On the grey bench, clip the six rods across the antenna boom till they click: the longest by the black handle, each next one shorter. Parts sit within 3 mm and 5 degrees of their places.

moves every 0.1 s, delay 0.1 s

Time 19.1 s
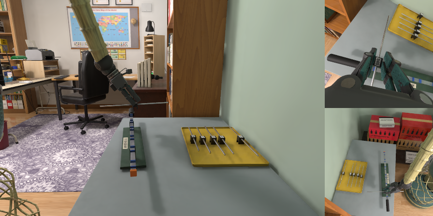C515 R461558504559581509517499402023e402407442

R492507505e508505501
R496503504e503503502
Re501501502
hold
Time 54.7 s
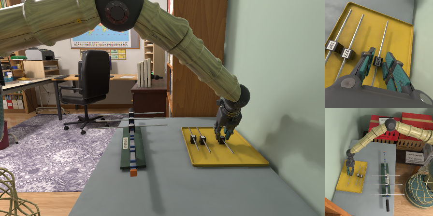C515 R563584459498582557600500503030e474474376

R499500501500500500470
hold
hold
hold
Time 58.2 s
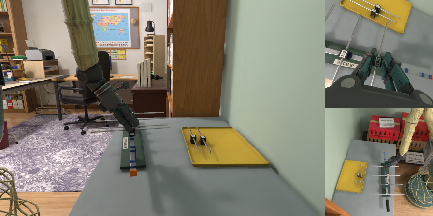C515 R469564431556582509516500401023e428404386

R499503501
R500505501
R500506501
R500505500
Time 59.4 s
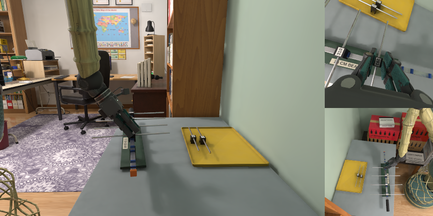C515 R469570431557582509516500401023e435409386

R500509500e515513488
R500500500500500500500e497498504
hold
hold
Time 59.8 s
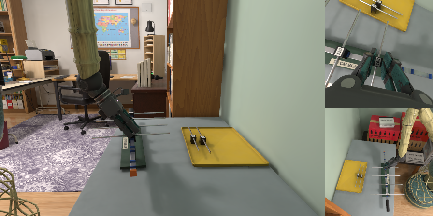C515 R469570431557582510516500401023e436411385

hold
hold
hold
R500499500
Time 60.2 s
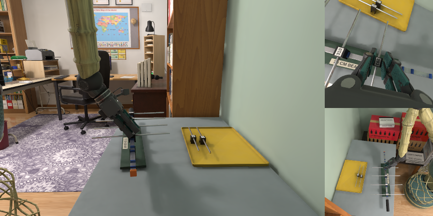C515 R469570431557582510516500401023e436410386

R500498500
hold
hold
R499499500500500500500
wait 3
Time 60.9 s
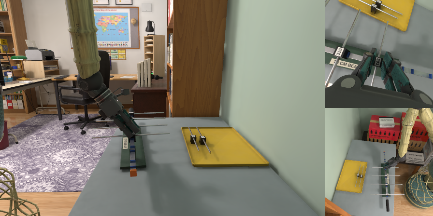C515 R469570431557582510516501401023e436410385

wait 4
R500500500500500500521
hold
hold
hold
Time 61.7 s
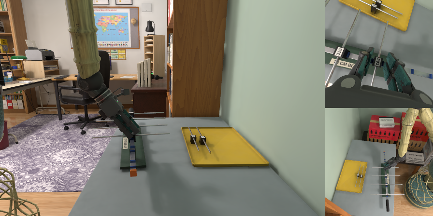C515 R469570431556582510516501401044e436410385

R499499501
R499497500
R500494500499499500500
R502487501499498500500
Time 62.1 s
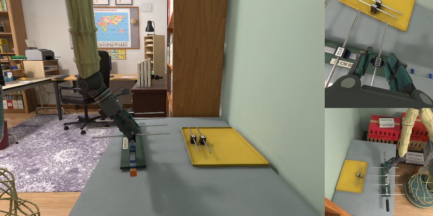C515 R469570431557582510516501401044e435410385

R506482503500496500500
R515482505500491500500
R526485508500485500500e491492484
R534491511499480500500e501500479
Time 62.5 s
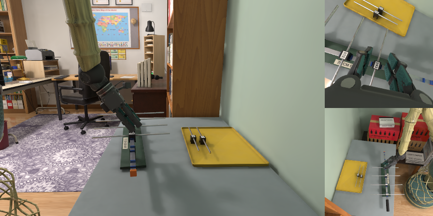C515 R471564432556582512521500402044e430405382

R538495513499476500500e510508473
R539498513500475501500
R539500512500475501500
R540500512500475500500
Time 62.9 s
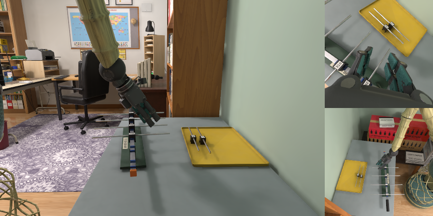C515 R488561438548583530555499416044e432407373

R540500513500475500500
R539500513500475500500
R539501513500475500500
R540505512500476500500
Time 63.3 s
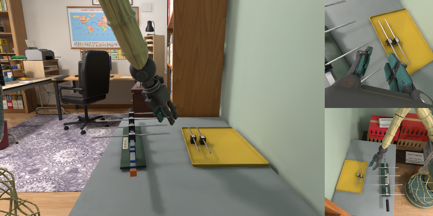C515 R505561444533583545582499442044e441417362

R540509512500476500500
R540516512500475500500e533548487
R539521512500476500483e535554492
R538524511500479500500e532553500
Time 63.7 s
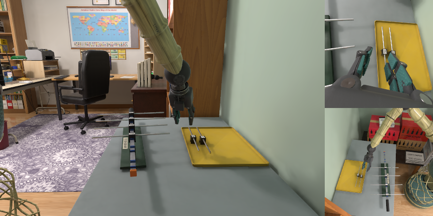C515 R523564449513584553597499477044e454433357

R535524510500483500500e527548508
R529521509500489500500e521539511
R523517508e515529511
R514511506501499499500
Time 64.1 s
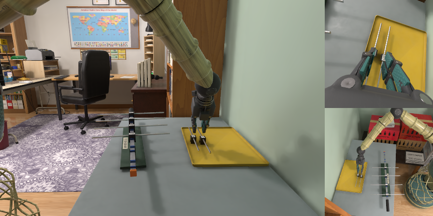C515 R538575453498584554600500503027e466453360

R507506504
R502501502
hold
hold
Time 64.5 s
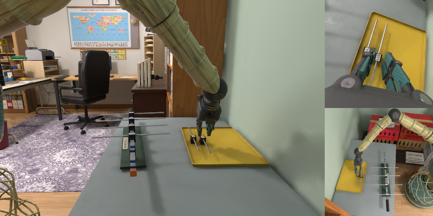C515 R542578455498584555600500504027e468459362

R500500500
hold
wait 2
R500500501
R500503502
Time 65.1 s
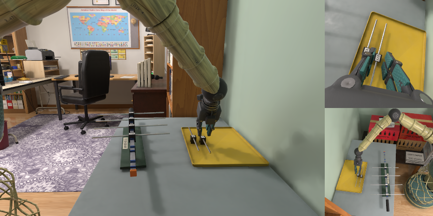C515 R542578455498584555600499504027e468459362

R500507505499500501500
R500510507
R499511507
R499510506
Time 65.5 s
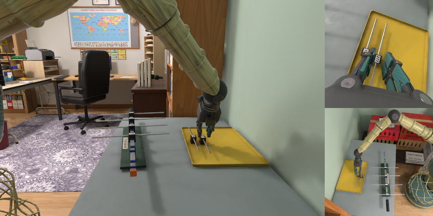C515 R543581457498584554600501504027e469461365

R499506505
R499503503
R500500502
R500499501500500499473
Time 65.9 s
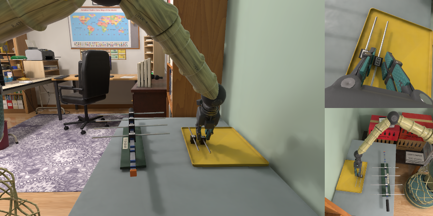C515 R542584459497584554600501504027e470463367

hold
hold
R499500500
hold
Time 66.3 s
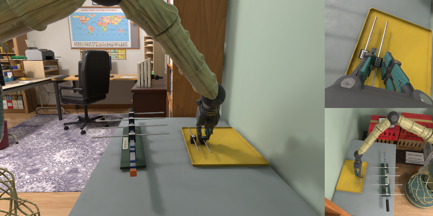C515 R543584459498584554600500504023e470463367

R499498500
R499495500
R498484499500501500500
R494474497500503500500
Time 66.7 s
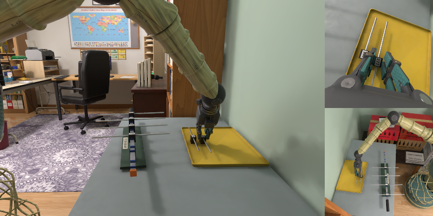C515 R542583459498584554600500503023e470462367

R484465490500508500500
R474462482500513501500e476454478
R466462476500517501500e469449473
R462466473500519500500e464446480
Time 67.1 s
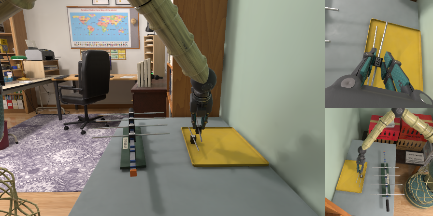C515 R535568453507584554599500488023e463447360

R461475473499522500500e463447491
R461484473499524501500e465452501
R461493472500525501500
R463498472499525501500
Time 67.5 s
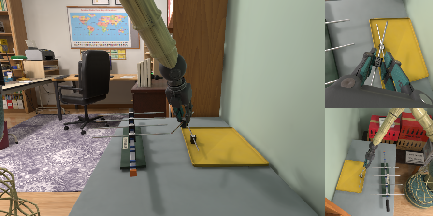C515 R518559441524584549590500456023e448425354

R463500472499526501500
R463500473499526500500
R462500472499526500500
R463500472499526501500
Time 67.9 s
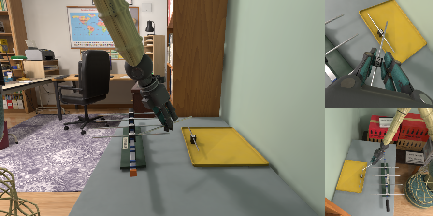C515 R502559428541584536566500425023e435411359

R463501472499526501500
R463501473499525500500e479481526
R463502473499523500500e483485523
R465505475499520500500e488490516
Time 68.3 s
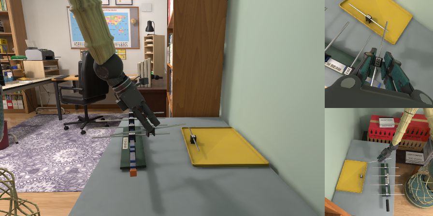C515 R486559416551584519534500406023e425402367

R471509479499514501500e498499505
R478513484500507501500e506505495
R486512490500503500500e509507493
R493508495e508506495
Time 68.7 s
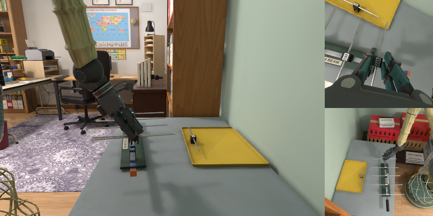C515 R474563407553584510517500401023e424400368

R497503499e504503499
Re502501500
hold
R500500500
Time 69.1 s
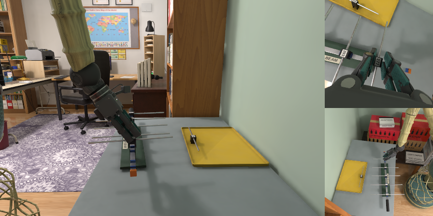C515 R473564406554584509516500401023e426402367

hold
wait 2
R500502501
R500504501
R500506500
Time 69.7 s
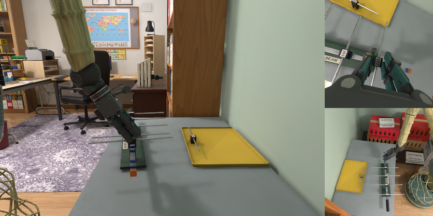C515 R473565407554584509516500401023e427403366

R500506500
R500505500
R500505500
R499505500
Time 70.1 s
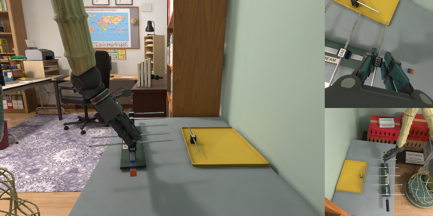C515 R473567407554584509516500401023e430405366

R499505500
R500506501
R500506501
R500505500
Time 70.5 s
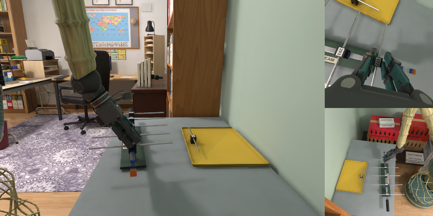C515 R473570407554584509516500401023e432407365

R500506500
R500509500
R501500500500500500500
hold
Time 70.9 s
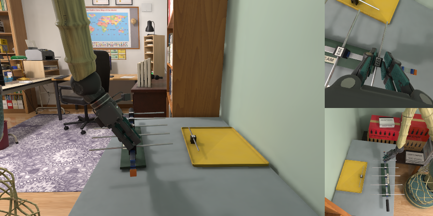C515 R473570407554584509517500401023e434409365

R500499500
R500499500500500500500
hold
hold
hold
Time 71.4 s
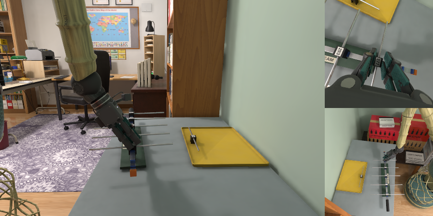C515 R473570407554584509517500401023e433408365

R500498500
hold
hold
R500499500
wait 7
R500500500500500500521
hold
hold
hold
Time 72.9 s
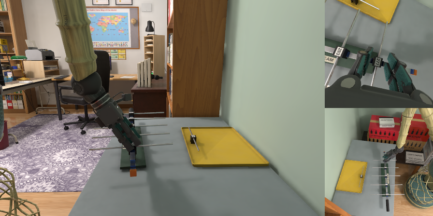C515 R473570407554584509517500401044e433408364

R499499501
R499497501
R500494501
R501488501500499500500
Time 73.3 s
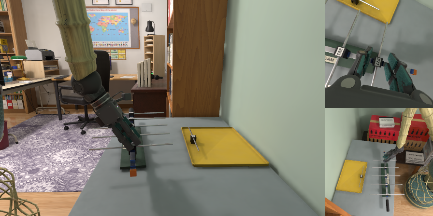C515 R473570407554584509517500401044e433408365

R504482504500497500500
R512481511500491500500
R521484518500484500500
R528491523500479500500
